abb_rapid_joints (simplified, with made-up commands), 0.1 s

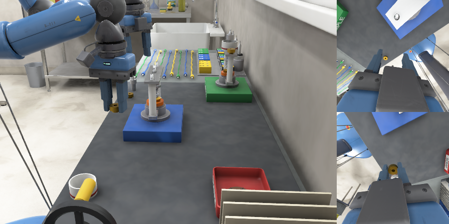R joints -5 17 91 0 -108 -72, 534 -177 1000, 0 0 -100, 98 -22 0, 27. L joints -10 20 96 0 -113 -40, 545 132 1052, 6 -1 -100, -77 -64 -4, 57. Torso joints 831. Base. Camera 705 -886 1288, -6 92 -39, 100 6 -1
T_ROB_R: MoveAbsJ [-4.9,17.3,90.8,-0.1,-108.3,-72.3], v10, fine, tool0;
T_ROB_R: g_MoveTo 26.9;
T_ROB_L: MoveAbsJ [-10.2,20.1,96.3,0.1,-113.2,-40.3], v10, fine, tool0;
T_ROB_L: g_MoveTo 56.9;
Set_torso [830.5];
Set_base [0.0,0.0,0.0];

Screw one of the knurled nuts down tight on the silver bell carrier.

T_ROB_R: MoveAbsJ [-7.2,20.6,90.9,-0.2,-111.6,-92.6], v300, fine, tool0;
T_ROB_R: g_MoveTo 17.2;
T_ROB_L: MoveAbsJ [-6.4,16.8,95.1,-0.1,-111.3,-30.7], v400, fine, tool0;
Set_base [-0.1,-0.2,0.0];
